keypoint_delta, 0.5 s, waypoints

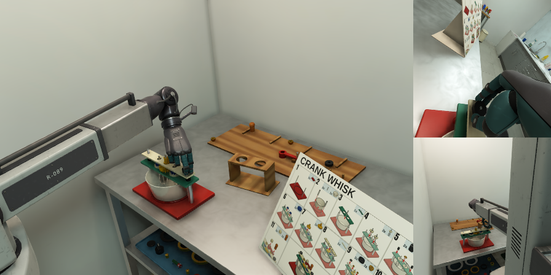R -142 691 1110, 1 100 0, 28 -1 -96, 22, tips 14 28 122, 24 64 123, 6 65 123, -8 28 65, -17 31 57. Base. Camera 1701, -5 47 88, 99 11 0

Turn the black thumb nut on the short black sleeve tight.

R500500499474500489526500516t500497500i500504500m500502500r500500501l500500501 B499500500
